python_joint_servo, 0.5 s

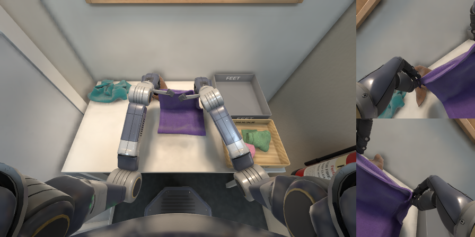R joints 13 22 -36 90 -11 -54 27, 607 -96 958, 37 2 -93, 93 4 37, 3, tips 15 36 125, 21 54 127, 5 55 125, -13 47 121, -27 49 110. L joints -20 22 10 90 -10 -53 7, 617 104 972, 37 -3 -93, -93 5 -37, 0, tips 15 -37 125, 22 -52 126, 4 -52 126, -13 -47 122, -27 -49 110. Torso joints 662. Base. Head 0 58. Camera 103 0 1508, 53 0 -85, 0 -100 0
right.servo_j([0.225, 0.385, -0.630, 1.578, -0.186, -0.938, 0.472])
right.gripper.move(0.003)
right.move_thumb(0.015, 0.036, 0.125)
right.move_index(0.021, 0.054, 0.127)
right.move_middle(0.005, 0.055, 0.125)
right.move_ring(-0.013, 0.047, 0.121)
right.move_little(-0.027, 0.049, 0.110)
left.servo_j([-0.356, 0.377, 0.174, 1.575, -0.183, -0.926, 0.129])
left.gripper.move(0.000)
left.move_thumb(0.015, -0.037, 0.125)
left.move_index(0.022, -0.052, 0.126)
left.move_middle(0.004, -0.052, 0.126)
left.move_ring(-0.013, -0.047, 0.122)
left.move_little(-0.027, -0.049, 0.110)
torso.move(0.662)
base.move(0.000, 0.000, 0.000)
head.move(-0.001, 1.012)

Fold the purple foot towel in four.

right.servo_j([0.242, 0.287, -0.637, 1.644, -0.216, -0.952, 0.448])
right.gripper.move(0.000)
right.move_thumb(0.017, 0.056, 0.118)
right.move_index(0.020, 0.040, 0.121)
right.move_middle(0.005, 0.051, 0.123)
right.move_little(-0.027, 0.050, 0.110)
left.servo_j([-0.377, 0.269, 0.170, 1.660, -0.187, -0.943, 0.163])
left.move_thumb(0.017, -0.056, 0.117)
left.move_index(0.020, -0.038, 0.120)
left.move_middle(0.005, -0.046, 0.122)
left.move_little(-0.028, -0.049, 0.110)
